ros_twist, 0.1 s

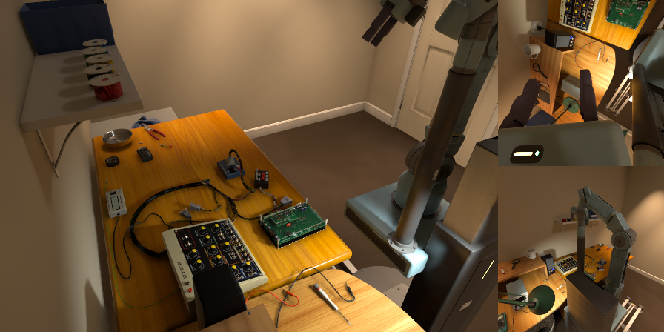R 53 338 688, 21 50 -84, 47 -81 -36, 58. Camera -519 902 896, 74 -33 -58, -42 -91 -2

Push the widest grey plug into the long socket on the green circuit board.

twist: {linear: {x: 0.000, y: 0.000, z: 0.000}, angular: {x: 0.00, y: 0.00, z: 0.00}}
gripper: {position: 0.058}
